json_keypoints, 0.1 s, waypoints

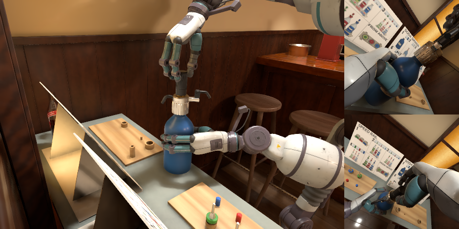R 566 -245 338, -1 -1 -100, 95 32 -1, 38, tips 21 29 153, 34 88 155, 9 87 155. L 572 -254 126, 47 -87 -18, -88 -47 -1, 84, tips 22 -7 153, 30 -110 155, 6 -111 154. Base. Camera 845 367 498, -35 -85 -40, -93 36 3
{"right": {"points": [568.0, -244.0, 458.5, 538.8, -254.3, 338.9, 594.0, -235.6, 338.1], "thumb": [21.1, 28.7, 153.3], "index": [34.1, 87.8, 154.9], "middle": [8.7, 87.1, 154.8]}, "left": {"points": [515.9, -150.0, 146.6, 526.2, -278.5, 125.1, 617.6, -229.5, 126.0], "thumb": [22.2, -6.7, 153.1], "index": [29.9, -110.3, 154.9], "middle": [6.4, -111.3, 154.5]}, "base": [0.0, 0.0, 0.000]}

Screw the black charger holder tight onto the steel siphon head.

{"right": {"points": [569.5, -245.2, 459.0, 545.7, -263.6, 339.2, 589.7, -225.5, 338.8], "thumb": [21.0, 28.0, 153.2], "index": [34.1, 87.7, 154.9], "middle": [8.8, 86.9, 154.7]}, "left": {"points": [516.6, -150.1, 145.4, 533.2, -275.2, 123.7, 612.0, -232.9, 124.3], "thumb": [24.2, -42.3, 149.3], "index": [29.2, -87.8, 154.8], "middle": [6.1, -100.4, 153.5]}, "base": [-0.2, 0.4, 0.000]}
